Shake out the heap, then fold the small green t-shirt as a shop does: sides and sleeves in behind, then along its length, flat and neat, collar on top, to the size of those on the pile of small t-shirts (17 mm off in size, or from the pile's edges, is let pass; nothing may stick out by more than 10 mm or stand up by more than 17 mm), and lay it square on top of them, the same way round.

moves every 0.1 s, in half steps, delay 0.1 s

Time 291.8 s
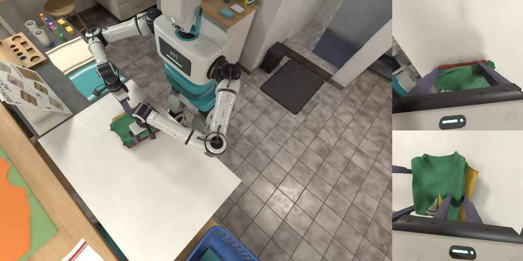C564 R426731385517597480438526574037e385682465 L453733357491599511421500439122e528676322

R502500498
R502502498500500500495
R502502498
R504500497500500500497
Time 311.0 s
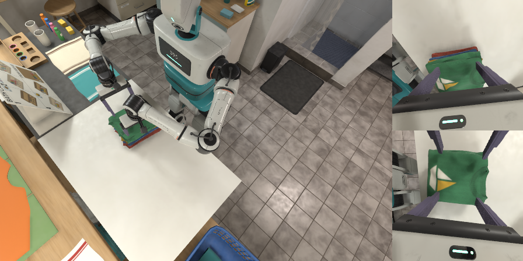C564 R422723388515598486420503441114e384678464 L443723362486598515420497441114e521673324

R500516500 L500516500
R500510500 L500510500
R500510500 L500510500
R500510500 L500510500e500498500
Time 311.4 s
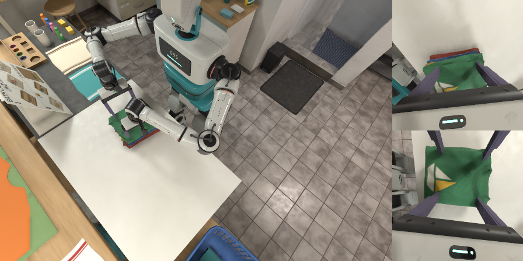C564 R422728387515598485420503440114e385680465 L443728362485598515420497441114e521675324

R500510500 L500508500e504494497
L502504500e506498497
R500502498500498500500 L504502497500498500500
R501500496500496500500 L504500497500496500500
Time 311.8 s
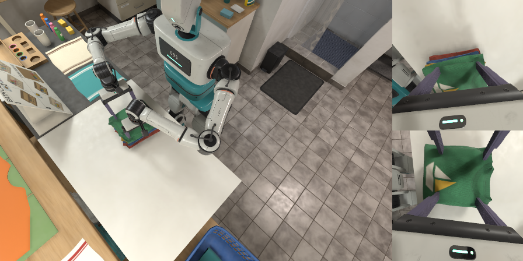C564 R422730387515598485420503440114e385681465 L443729362485598515420497441114e522675324

R501500496 L504500497500496500500
R501500496500498500500 L504502499
R501500496500496500500 L504502499500498500500
L504500497500496500500
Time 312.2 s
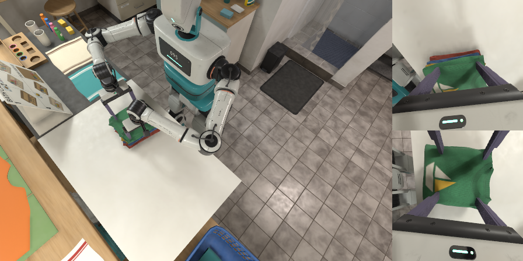C564 R423729387515598486421503439114e385681464 L444729361485598514421497439114e523675324

R500500498500498500500 L504500497
R499500496500496500500 L504500499500498500500
L504500499500496500500
hold
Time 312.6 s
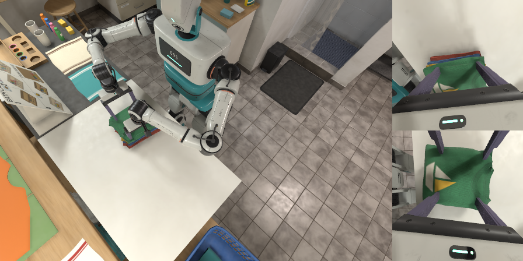C564 R423729386515598486423503437114e385681463 L445729361484598514422496437114e524675323

hold
hold
R500492498 L500492500
R500484500 L500484500
R500480500 L500480500
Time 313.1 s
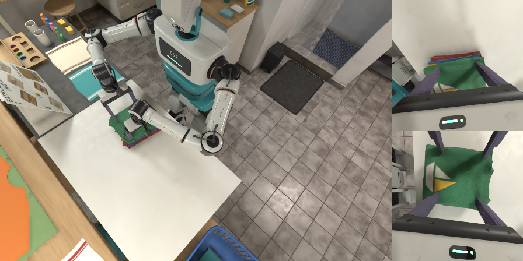C564 R423729386515598486423503436114e385680463 L445729361484598514423496436114e524674323

R500480500 L500480500
R502480500 L500480500
R500478502500500500505 L502478500500500500505
R495468509 L512468498
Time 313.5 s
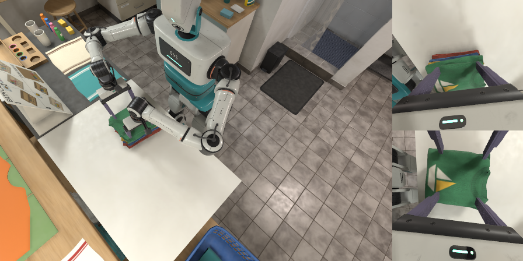C564 R423724386515598486423503436114e385678462 L445724361484598514423496436114e524672323

R491458518500500500509 L522456497502500500509
R489452522 L528452496504500501500
R490452524500502500505 L527450494504500501505
R489452522 L527452494
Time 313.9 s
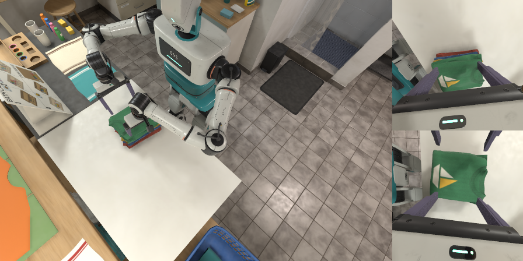C564 R421716389515598486423503436123e384674464 L449716360483597515423497436123e527669322

R489456520 L526456496502500500500
R494472513 L516472498
hold
hold
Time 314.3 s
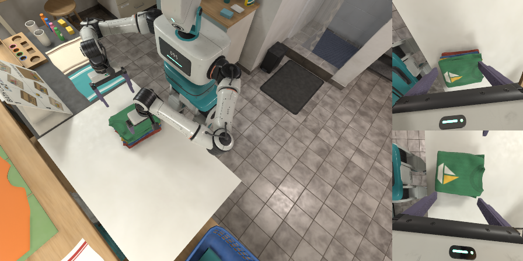C564 R419707393515598485422503437128e383670467 L454707359483597516424497436128e531665321

hold
R506530487500500500493 L481530507500502500493
R512558474500500500486 L459558512498502498486
R513570470500498500500 L452570514497500496500
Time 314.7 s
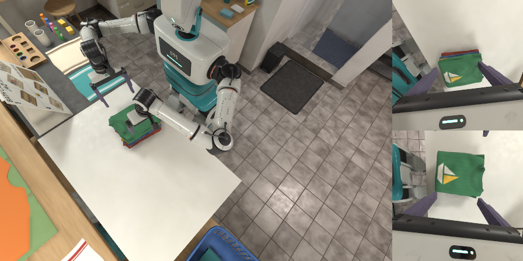C564 R420709392515598486422503437128e383672466 L452709360483597517423497436128e530666321

R512566472 L455566513495500497500
R510554484 L473556508
R503542495 L492542501
R500528500 L500528500
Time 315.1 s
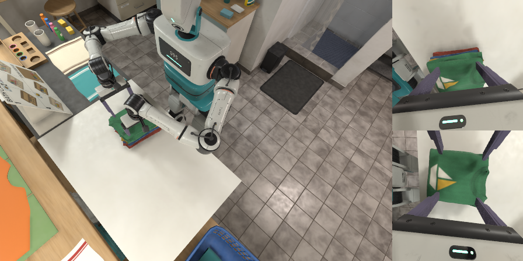C564 R422723387515598486423503436114e385678463 L444723362486598514423498437114e521672324

R500516500 L500516500
R500510500 L500510500
R500510500 L500508500
R500510500 L500510500
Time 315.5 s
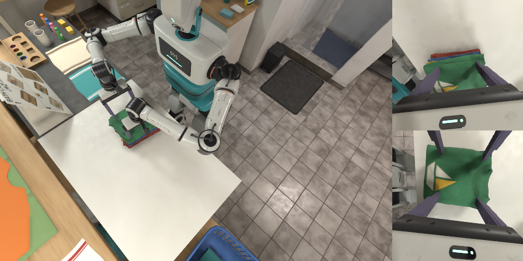C564 R422728387515598486423503436114e385680464 L444728362485598514423498437114e522674324

R500508500 L500510500
R503506504 L504506501
R505502505 L507502503
R507500505 L507500505
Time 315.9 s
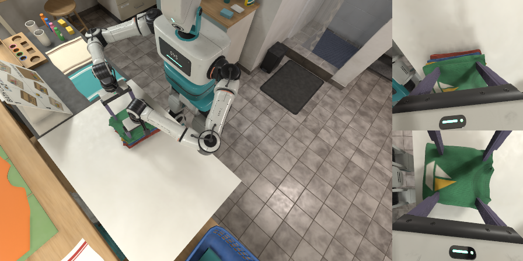C564 R422730387515598486423502436114e385681464 L444729362485598514423497437114e522675324

R507500505 L505500505
R507500505 L507500505
R507500505 L507500505
R507500505 L507500505
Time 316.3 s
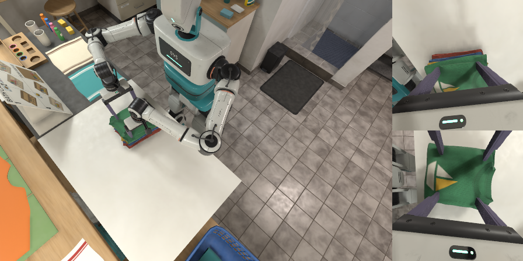C564 R424729388515598485423502436114e385681465 L445729363485598514423497436114e523675324

R505500505 L505502505
L503502504
L502500502
hold
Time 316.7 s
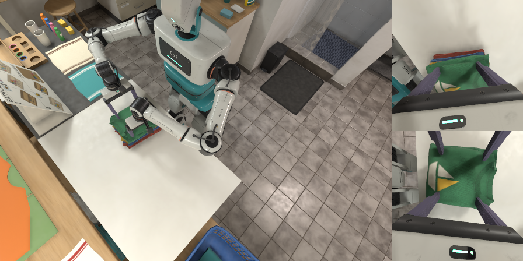C564 R425729389515598486423502437114e385681465 L446730364485598514423497436114e524675324

hold
hold
R502492500 L500492500
R502484500 L500484500
R500480500 L498480500
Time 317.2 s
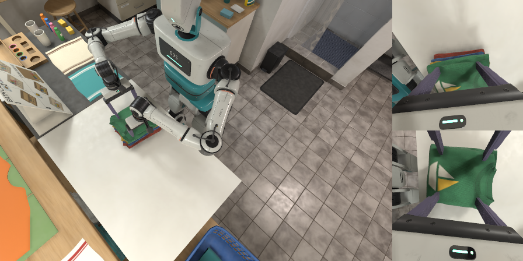C564 R425728389515598486423503437114e385681465 L446728364485598514423498436114e524675323

R500480500 L498478500
R500480500 L500478500
R498482500502500500500 L498482498502500498500
R484486502512500498500 L488484490504498489500
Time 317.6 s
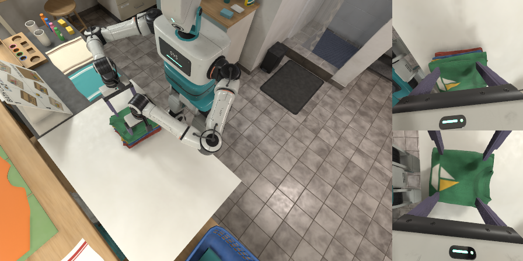C564 R425724389515598486423503436114e384679464 L446724364485598514423498436114e523673323

R471490507522502497500 L477486479507496479500
R465492510526502496500e505474469 L472488474506496475500
R467492509528500496500e504468473 L472488474506494473500
R467490509528502496500e506460471 L472488476506494473500e434470531
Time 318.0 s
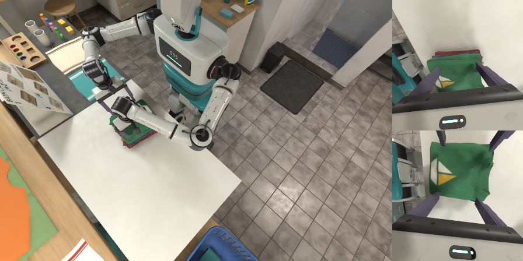C564 R419721390518598502423515439114e385675460 L441721360501598519425513435114e514669326

R469490507524502496500e506460471 L474488478506496477500e440466532
R481492505514500498500 L483492484504496487500e465476522
L495496495499498496500
hold
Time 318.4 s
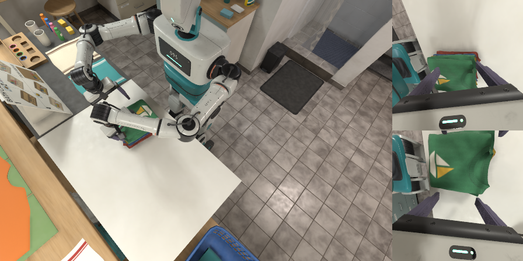C564 R413720392521597516423526442114e386668454 L437718356514596524431527433114e502663333

hold
R500508500495502497500 L504510499498500498500
R502514500491504493500e492506526 L510520502495502495500e500494502
R504518501489504492500e491502532 L513522504493502495500e500488502
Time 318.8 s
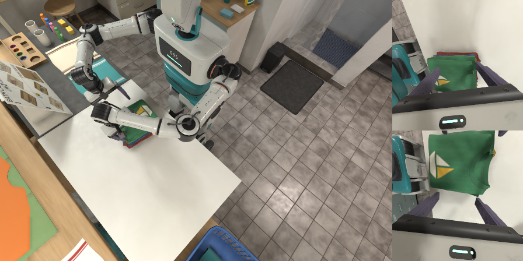C564 R414721392522597513423526442114e386669455 L438720356515596522430526433114e502663333

R506518501491504491500e490498528 L513520504493502495500e500496498
R504518501e495506519 L510520502e502502498
R500518500498500498500e499512506 L507520503
R500514498e500508502 L503514504
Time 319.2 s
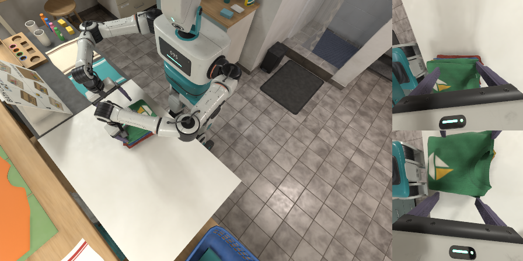C564 R415725392527596507423526442114e384669461 L440724357518597518430526433114e502662333

R500510500e500502500 L500510502
R500506500 L500506500
R500506500 L500506500
R500506500 L500506500
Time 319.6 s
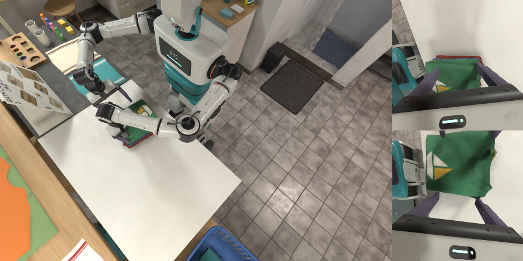C564 R415727392527596507423526442114e384670461 L440726357518597518430526433114e502663333

R500506500 L500506500
hold
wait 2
R502500500 L498500502
R502500498 L497500505
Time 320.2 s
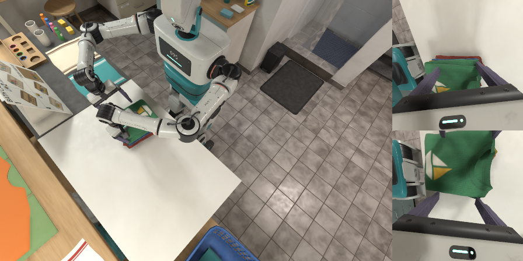C564 R415728392527596507423526442114e384671461 L440727357518597518430526433114e502664333

R503500495 L495500505
R503500495 L495500505
L495500507
R502500498 L495500507
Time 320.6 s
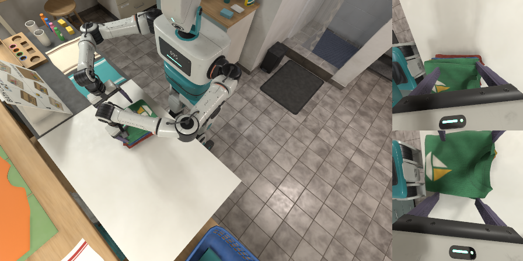C564 R415728391527596507423526442114e384671460 L439727358518597518430526433114e501664334

R503500495 L495500505
R503500495 L495500505
hold
hold
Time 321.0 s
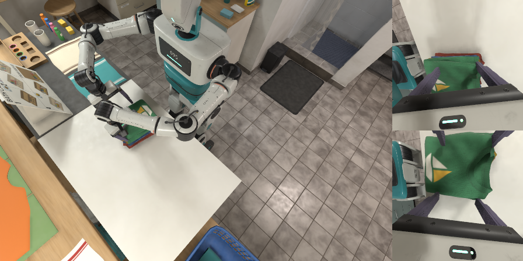C564 R416728391527596507423526442114e385671459 L438727360519597518430526433114e500664334

hold
L500502500
R502502498 L498502502
L497502505
R502500498 L495502505
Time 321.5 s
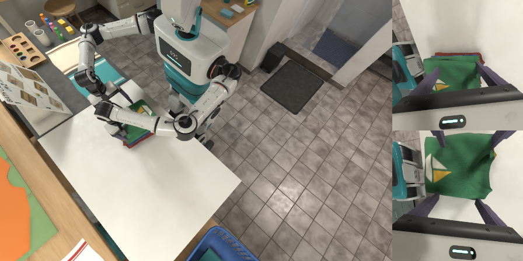C564 R416728390527596507423526442114e385671459 L438728360518597518430526433114e500664335

R503500495 L495500505
R503500495 L495500507
R503500495 L495500507
L495500505
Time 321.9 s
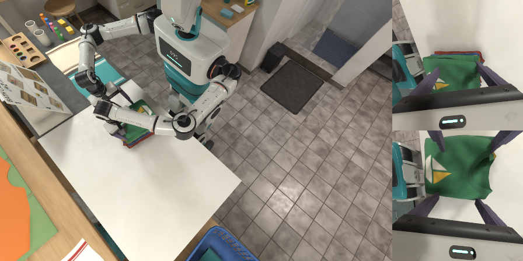C564 R417728390527596507423526442114e385671458 L437728361518597518430526433114e498664335

R502500498 L497500505
R502500498 L497500505
R502500498
hold
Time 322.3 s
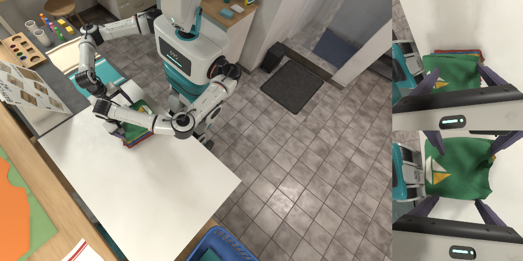C564 R417728389527596507423526442114e385671458 L436728362518597518430526433114e497664336

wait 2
R500496500 L498498500
R498494500 L498494498
R498492502 L498492498
R498490502 L497492496
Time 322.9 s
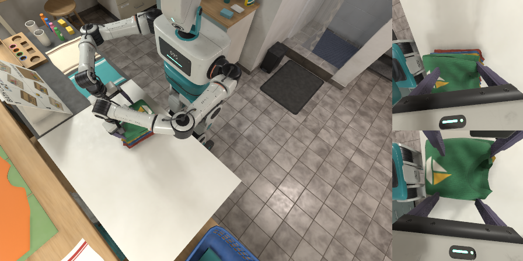C564 R417727389527596507423526442114e385671458 L436727362518597518430526433114e497664336

R495480505 L495482495
R489470510 L495470493
R488466512 L495464491
R492466511500500500504 L496466490500500502504
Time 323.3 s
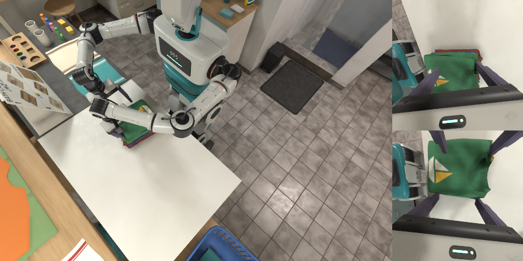C564 R416723390527596507423526442114e385669459 L435723361518597518430526433114e497662337

R497468509494500503500 L513470492500502510500
R503472504489500508507 L533472493499502518507
R508474501485498508500 L542474495500502524500
R508474501485498508503 L544474497500502524504
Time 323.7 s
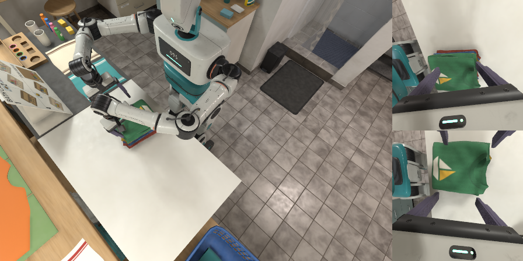C564 R415716392524597503422521441121e383666462 L438716359511598517428520434120e503658332

R506474501485498508500 L542474497499502522500
R506474501487498506504 L542472495499502522503
R507472503487498506500 L542472495502504524500
R506474501487500508500 L540474496501504522500
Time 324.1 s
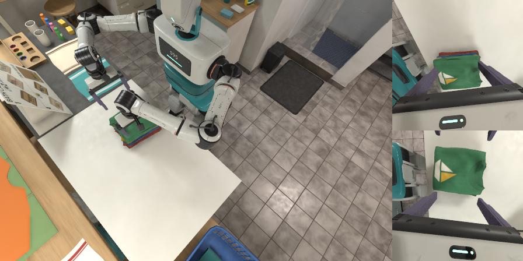C564 R416710392518598492422509438128e382663467 L447710358493598516424505435127e522658323

R504486501491500505500 L524486498500502512500
L508496501
hold
hold
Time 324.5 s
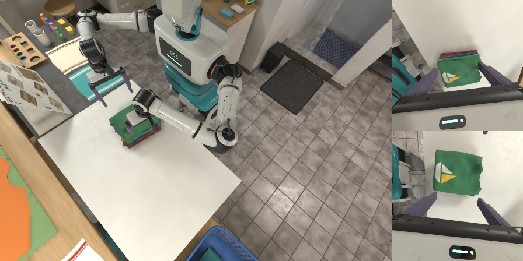C564 R417707393514598485422502437128e382662470 L453706358482597516423497436127e533658321

R502512490509500495495 L485514504502500488496
R505524479519502489491 L467526511504500475491
R502530475520502489500 L457530513505500469500
R503530477519502491486 L459530512503500469486
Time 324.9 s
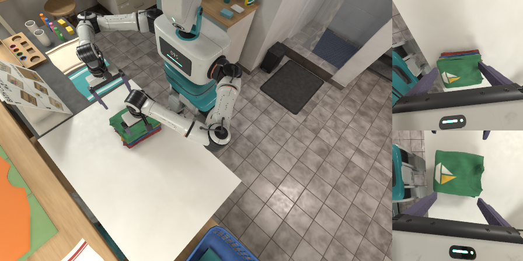C564 R418709390518598492422509438128e383663465 L449709359492598518423505436127e524658323

R506526477519502491500 L464528514502502471500
R507526479517502491500 L465526511502502473500
R502528486509502495500 L477528506501500484500
R499530496504500497500 L492530503
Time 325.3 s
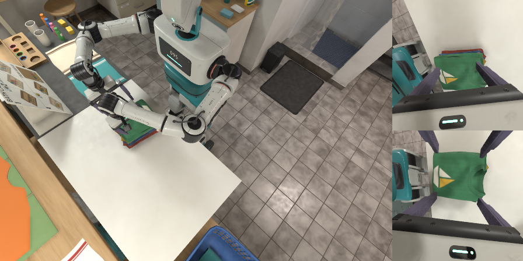C564 R419715385526596506422524442127e386665453 L441715362515597521426525437113e504659332

R500528500 L500528500
R502526500 L502526500
R500520500 L500520500
R498514500 L500514498
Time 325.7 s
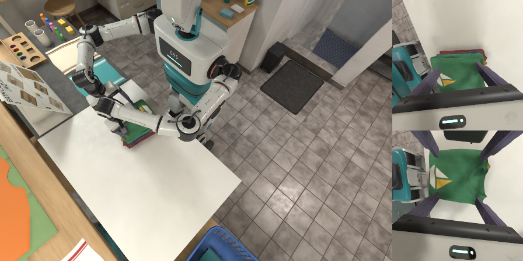C564 R419722385527596508423526442114e387668453 L440722362517596521427526437113e502662333

R500512500 L500512498
R500512500 L500512500
R500512500 L500510500
R500510500 L500510500
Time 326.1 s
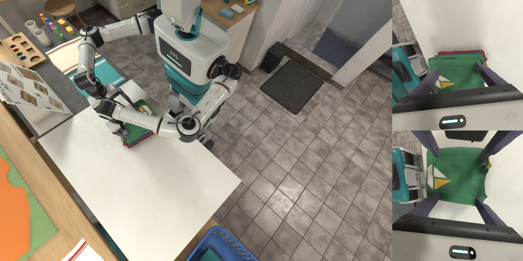C564 R419725385527596507423526442114e387670453 L440725362516596521427526437113e502663333

R500506500 L502508498
R500502502 L501502496
L503500495
R500500502 L503500495
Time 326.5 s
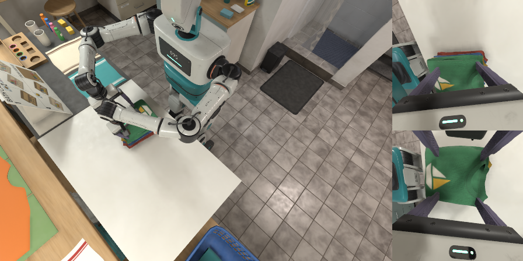C564 R419726385527596507423526442114e387670453 L440726361516596521427526437113e503664332

R500500502 L503500493
R500500502 L503500493
L503500495
R502500502 L503500495
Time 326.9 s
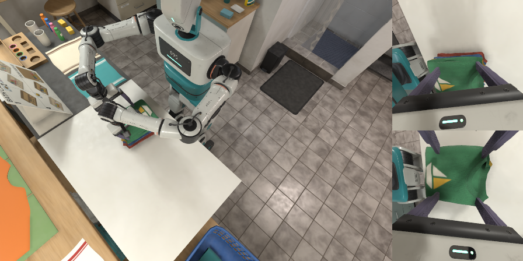C564 R419726385527596507423526442114e386670454 L441726360516596521427526437113e504664332

R503500504 L503500493
L501500494
hold
hold
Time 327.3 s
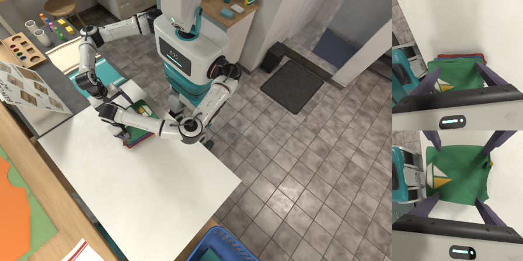C564 R419726386527596507423526442114e386670454 L441726359516596521427526437113e504664331

hold
R500496500 L502496500
R500492500 L502492500
R500490500 L500488500
R500488500 L500488500
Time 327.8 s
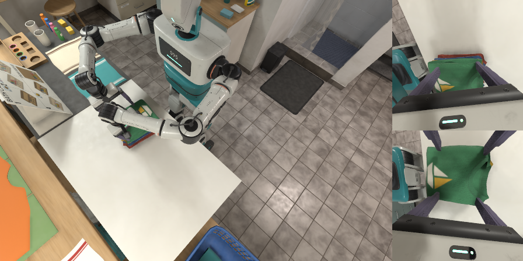C564 R419725386527596507423526442114e386670454 L442725359516596521427526437113e504663331

R500482500 L500482500
R500474500 L500474500
R500470500 L500470502
R500470500498500500504 L500472500500500502504
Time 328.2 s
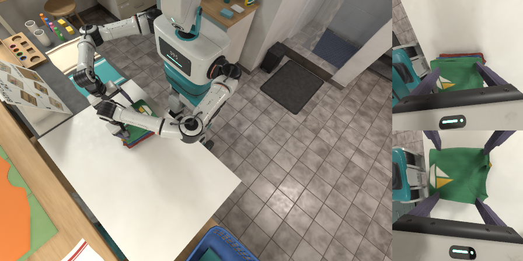C564 R419721386527596507423526442114e386668454 L442721359516596521427526437113e504661331

R499474504492500503500 L507474495500500510500
R496476511489498508507 L515476490497500517507
R494476515487498508500 L516476487497500521500
R494476515485498508504 L516476487497498523504
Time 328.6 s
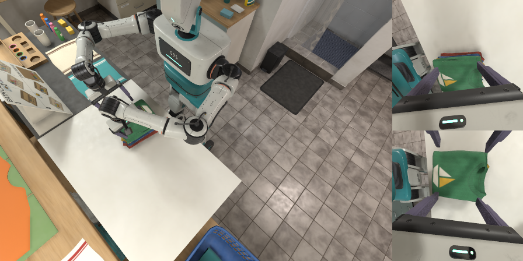C564 R419715387524597503422521441121e385665457 L443715358509598520425520437120e510659329

R494478515485498508500 L515476490497498523500
R494476513485498506503 L517476489497500521503
R494474513487500506500 L516476487499500520500
R494478513487500506500 L514478488499500520500
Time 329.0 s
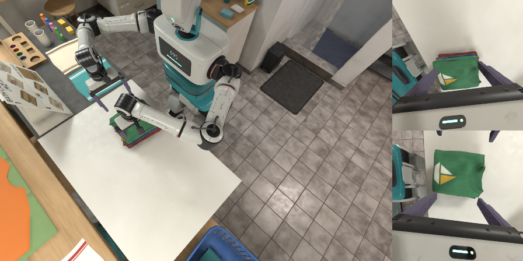C564 R417710390518598491422509438128e383663465 L447710355492598517423505436127e523658323

R497488509 L509486493500500512500
hold
hold
R500500500
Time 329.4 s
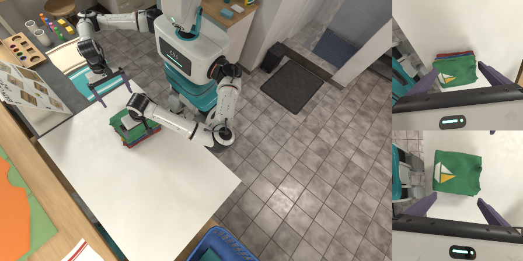C564 R417707392515598485422503437128e382663470 L449706354482597517423497436127e531658321

R502500500500500502500
R500500500
R498492510e498488514 L516492498
R493478531e496488529 L540478496
